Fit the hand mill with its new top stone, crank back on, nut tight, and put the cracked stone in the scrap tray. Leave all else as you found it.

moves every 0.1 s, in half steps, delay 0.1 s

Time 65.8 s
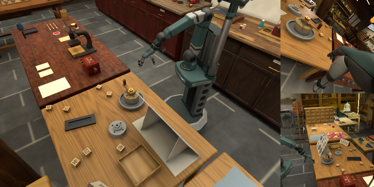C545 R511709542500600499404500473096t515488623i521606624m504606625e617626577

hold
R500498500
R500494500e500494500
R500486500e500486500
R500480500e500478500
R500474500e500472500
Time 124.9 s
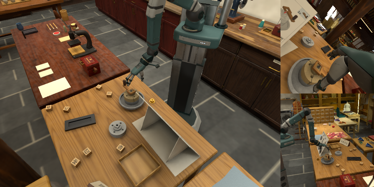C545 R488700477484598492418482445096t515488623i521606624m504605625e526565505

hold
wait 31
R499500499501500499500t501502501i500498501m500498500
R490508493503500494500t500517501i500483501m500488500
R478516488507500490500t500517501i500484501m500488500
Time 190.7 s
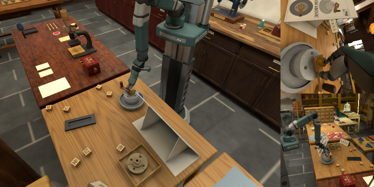C545 R476711471459591509478500403019t515523624i515571625m507543574e506574500

R573498495500486500500
R548498533500496500500t506508499
R494500548500510500500t503506499
R438502537500518500500t501502500
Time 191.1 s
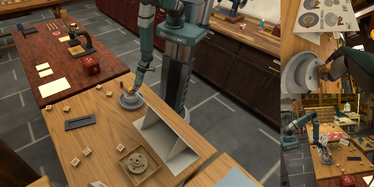C545 R487711473458590507484500401020t515522624i515571625m507543574e508573498

R426502507500516500500
R451504473501504498500i500492499
R504500455500492500500
R561498462502482501500i500499500
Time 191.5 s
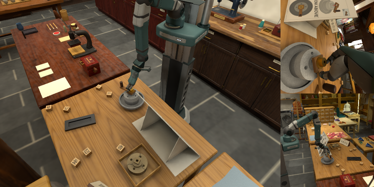C545 R476711471459591509478500403019t515523624i515571625m507543574e506574500

R573500495500484500500
R547498531500496500500
R494500548500510500500
R438500540500518500500
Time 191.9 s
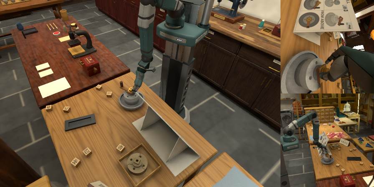C545 R487711473458591507484501401020t515522624i515571625m507543574e508574498

R425502508500516500500
R449504472500504500500
R505500454500492500500
R562498463500482500500
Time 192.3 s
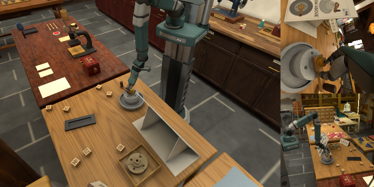C545 R476711471459591509478500402019t515523624i515571626m507543574e506574500

R573498495500486500500
R547498531500496500500
R494500548500510500500
R438502540500518500500
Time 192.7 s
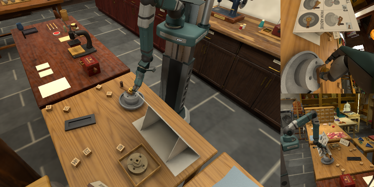C545 R487711473458591507484500401020t515522624i515571625m507543574e508574498

R425502508500514500500
R449504472501504498500i499491499
R505498454500492500500
R561498462500482500500i500499500
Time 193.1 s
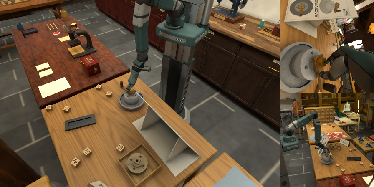C545 R476711471459591509478500403019t515523624i515571625m507543574e506574500

R573500495500484500500
R547498531500496500500i500501500
R497500547500508500500
R447500538500516500500
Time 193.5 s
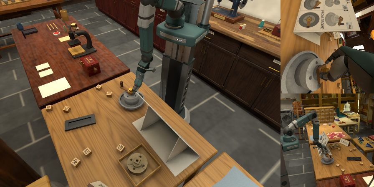C545 R487711473458591507484501401020t515522624i515571625m507543574e508574498

R434502521500516500500
R452504513500512500500i500491499
R479500508i500493499
Ri500498500
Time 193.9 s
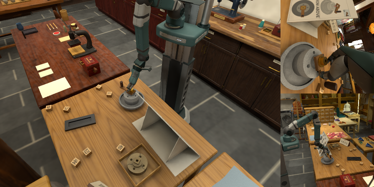C545 R477712477459591510475500403019t515523624i515571625m507543574e504574502

R496498502
R496500502i500501500
hold
Rt500499500
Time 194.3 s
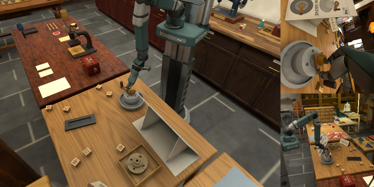C545 R476711477459590511475500403019t515523624i515570625m507543574e503574502

hold
hold
hold
R498500473500496500500
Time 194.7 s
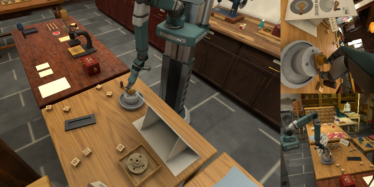C545 R476711477459590511475500403020t515522624i515571625m507543574e503574502

R503500445500492500500
R540502449501484498500
R577500474500482500500
R568500515t504504500
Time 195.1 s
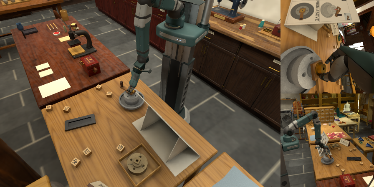C545 R483712469458591507484501401027t511515625i515571625m507543574e509574497

R526498542500504500500t505509499
R464500544501514498500t501503500
R423500526500518500500
R433504490500510500500
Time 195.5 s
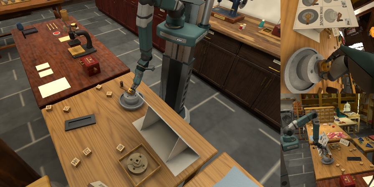C545 R480711475458590509478500402022t515523624i515576626m507543574e505574500

R474502461500498500500i500493500
R534500455500486500500i500498500
R576500476500482500500
R566498514500490500500
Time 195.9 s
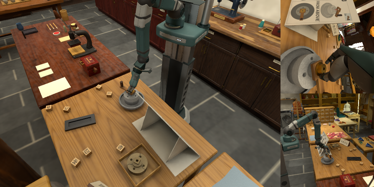C545 R483712469458591507484500401026t511515625i515570625m507543574e509574497

R524498542500504500500t505509499
R463500546500514500500t502503499
R423500526500518500500t500501500
R433504490t500499500
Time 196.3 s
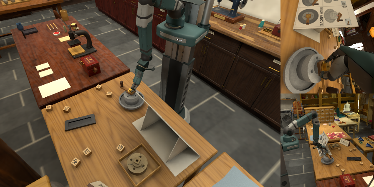C545 R480711475458590509478500402021t516524624i515576626m507543574e505574500

R473502460500498500500i500493499
R534500455500486500500i500498500
R576500476500482500500i500500501
R566498514500490500500i500501500
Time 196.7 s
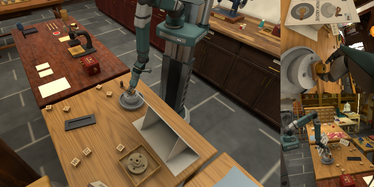C545 R483712469458591507484501401027t512515625i515571626m507543574e509574497

R524498542500502500500t505509500
R463500546500514500500t501503500
R423500526498520499500t500501500
R433504490500510500500i500495500
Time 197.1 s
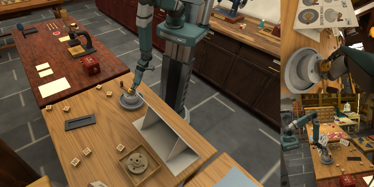C545 R479711475459591509478500403022t516523624i515576626m507543574e505574500

R474502461500498500500i500493500
R536498456500486500500i500498500
R577498474500482500500
R564500513500490500500
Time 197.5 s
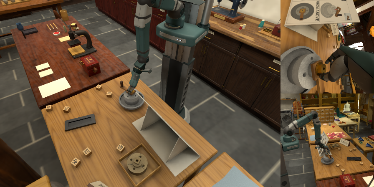C545 R483712469458591507484500401026t512516625i515570625m507543574e509574497

R524498542500502500500t504508499
R463500546500514500500
R423500526500518500500t500501500
R433504490t500499500
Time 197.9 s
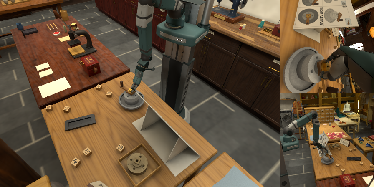C545 R480712475458590509478500402021t515523624i515576626m507543574e505574500

R474502461500498500500i500493499
R536500456500486500500i500498500
R577498474500482500500
R564498513500490500500
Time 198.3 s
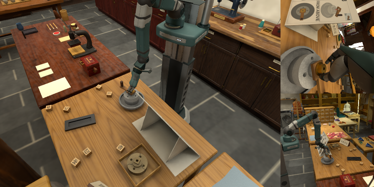C545 R483712469458591507484500401026t512516625i515570625m507543574e509574497

R524498542500502500500t504508500
R463502546500514500500t501503500
R423502526500520500500
R433504490500510500500
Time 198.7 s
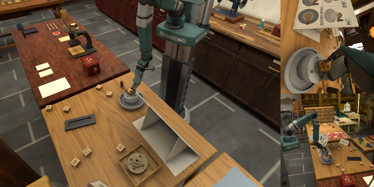C545 R480712475458591509478500402022t516523624i515576626m507543574e505574500

R469502462500498500500t500497500i500496499
R515498464500492500500
R542498485500490500500i500502500
R531498507500496500500
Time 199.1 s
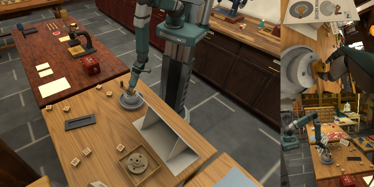C545 R480712470458591508481500402026t513517625i515572625m507543574e507575499

R511500516
R499502513t501503500
Rt500501500
hold
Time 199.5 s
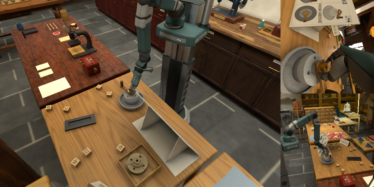C545 R481712472458590508481500402023t515520624i515573625m507543574e507575499

Rt500505500i500495500
hold
Rt500505500i500495500
Rt500504500i500494500
Rt500504500
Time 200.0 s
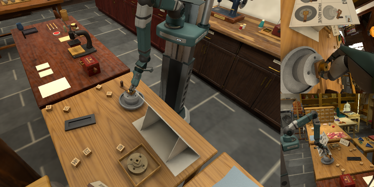C545 R481712472458590508481500402015t515525625i515567626m507543574e507574499

R500502500t500501500i500498500
Rt500510497i501490497m500500498
Rt502520494i503480493m500500497
Rt503526491i504475490m500500497
Rm500500497
Rt503526491i504474490m500500497
Rm500500497
Rm500500497
R499500502499502497500
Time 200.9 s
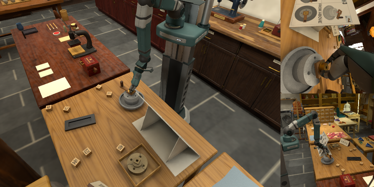C545 R481712472458590508481500402013t514527624i515565625m507544569e507575499

R497504501497512489500m500500497
R495508501495522481500
R493508500494528475500m500500497
R492508502494530475500
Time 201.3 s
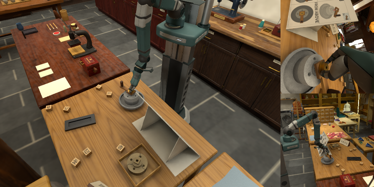C545 R481712472467594509471499404013t512527624i515565625m507544565e506574500

R492508502493532477500
R492508505491532476500t509527491i505476491m500501499
R491508506490532478500
R491510506490532478500
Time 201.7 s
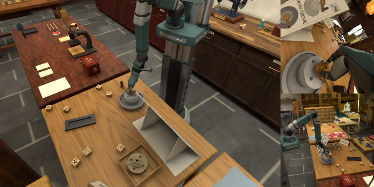C545 R481712471484599507451498413013t509526624i517564625m507544563e506572501

R497510505489532479500
R499512506489532479500t512528491i500477491
R499512506488532481500
R499512506488532481500t516527491
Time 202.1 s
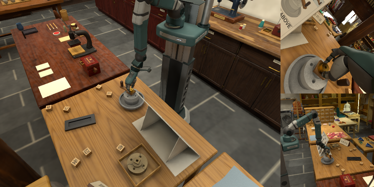C545 R480712472498600499432498427013t508527624i519564625m507545563e504572502

R496512507485534482500
R498512508484534483500
R499512506483532485500t518527491
R499512506484528488500
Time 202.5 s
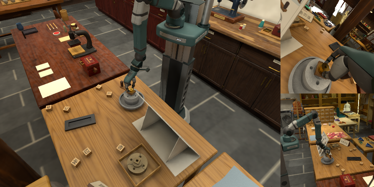C545 R480712472508599487417499444012t507528623i518565626m507545563e503573503

R497514505489520491500t511524493i502474490
hold
R497514501499506497500
hold
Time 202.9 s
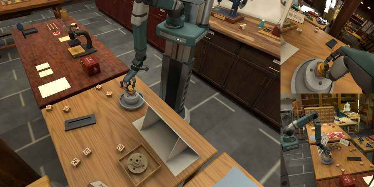C545 R480712473510597480412500453011t507530623i521566626m507545563e502574504

hold
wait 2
R502506497
R502500497t507518495i498478492
R502498497t503506499i499493498
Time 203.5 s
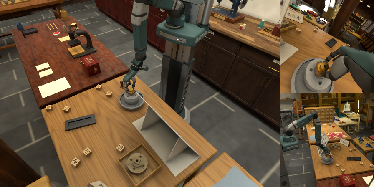C545 R480712473511597480411500454010t508530623i521566626m507545563e502573504

Rt501499500i501501500
Rt501496500i501503500
Rt502494500i502505500
Rt506492501i499507500m500499505
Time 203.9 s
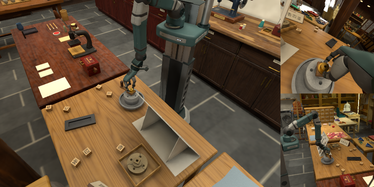C545 R480712473511597479411500454015t507527623i521568626m507545563e502573504

Rt506494501i496505499m500500506
Rt505497501m499500506
R500498500500500500500t503493501i496506500m499500506
R500480500t502482501i497517500m500499505
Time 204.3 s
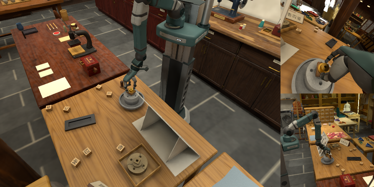C545 R480712472511597479411500454024t513520624i518574625m506544570e502573504

R497456501499500502500t502472500i498528499
R489428507500498507500t501475499i499525498
R478412517499496513500t501484498m500500501
R463418531499494525500
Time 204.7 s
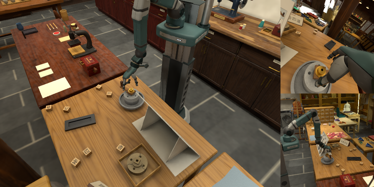C545 R478701473508597479412497453067t515491624i515603624m507543574e506562510

R451434543499494532500
R443446547499496537500
R440450548496500537500
R440452548496502537500
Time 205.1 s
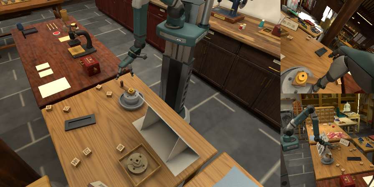C545 R468687482486597478416477450072t515488623i515605624m506543574e505555518

R443456547496504537500
R452464541497506531500
R463474531497506524500
R478486517
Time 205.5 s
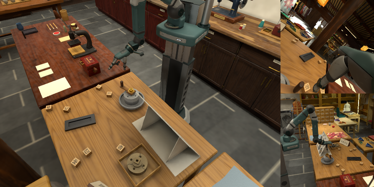C545 R456678490464590476423456453072t515488623i515605624m506543574e502555524

hold
hold
hold
hold
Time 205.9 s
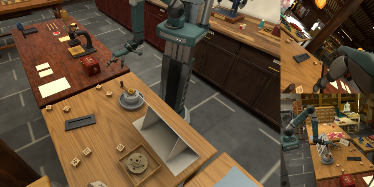C545 R454677492460589476424453454072t515488623i515605624m506543574e501555524

hold
R499500502
hold
hold
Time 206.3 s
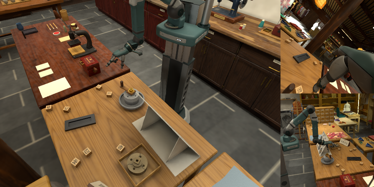C545 R454677492460589476424453455072t515488623i515605624m506543574e501555524

hold
